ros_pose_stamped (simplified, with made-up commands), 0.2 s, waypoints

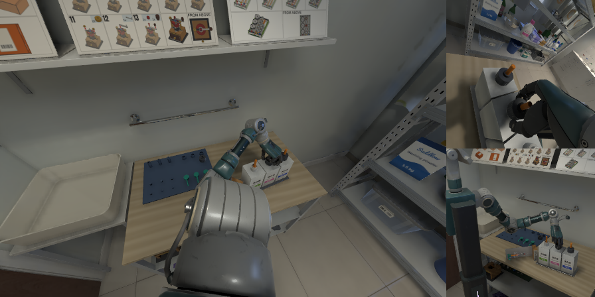R -132 -612 185, 0 1 -100, -94 35 0, 44, tips 16 15 124, 25 74 126, 6 74 126, -10 43 56, -22 42 51. Base. Head -84 45. Camera 58 -88 779, 7 -70 -71, -99 -10 0
pose: {position: {x: -0.1318, y: -0.6121, z: 0.1845}, orientation: {x: -0.571, y: 0.821, z: 0.004, w: 0.003}}
gripper: {position: 0.0435}
thumb: {thumb_x: 0.0156, thumb_y: 0.0152, thumb_z: 0.1244}
index: {index_x: 0.0251, index_y: 0.0738, index_z: 0.1261}
middle: {middle_x: 0.0060, middle_y: 0.0737, middle_z: 0.1260}
ring: {ring_x: -0.0099, ring_y: 0.0434, ring_z: 0.0557}
little: {little_x: -0.0218, little_y: 0.0418, little_z: 0.0506}
base: {forward: 0.0000, left: 0.0000, turn_left: 0.000}
head: {pan: -1.467, tilt: 0.785}

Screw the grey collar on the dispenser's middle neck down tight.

pose: {position: {x: -0.1299, y: -0.6133, z: 0.1827}, orientation: {x: -0.857, y: 0.515, z: 0.000, w: 0.008}}
gripper: {position: 0.0514}
thumb: {thumb_x: 0.0143, thumb_y: 0.0142, thumb_z: 0.1244}
index: {index_x: 0.0229, index_y: 0.0808, index_z: 0.1249}
middle: {middle_x: 0.0060, middle_y: 0.0797, middle_z: 0.1250}
ring: {ring_x: -0.0099, ring_y: 0.0410, ring_z: 0.0602}
little: {little_x: -0.0218, little_y: 0.0398, little_z: 0.0556}
base: {forward: -0.0001, left: -0.0001, turn_left: 0.000}
